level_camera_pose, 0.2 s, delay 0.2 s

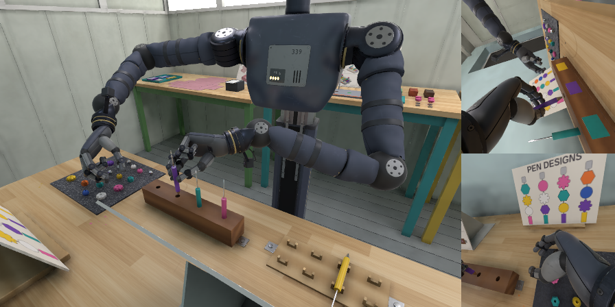R -315 327 548, 61 67 -42, -63 10 -77, 32, tips 15 23 124, 24 70 125, 6 70 125, -10 40 66, -21 39 60. L -130 301 483, -56 34 -75, 82 16 -55, 6, tips 15 -36 124, 24 -56 126, 7 -57 125, -10 -43 56, -22 -42 51. Base. Camera 407, -1 46 89, 100 3 0
R421582387561567458437510423032t500500500i500500500m500500500r500500500l500500500 L467575371444534425582516445006t500500500i500500500m500500500r500500500l500500500 B500500500

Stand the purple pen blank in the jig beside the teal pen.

Ri500500499 L467575370444534425582516445000t501488496i498507497m499506497r500501500l501500501
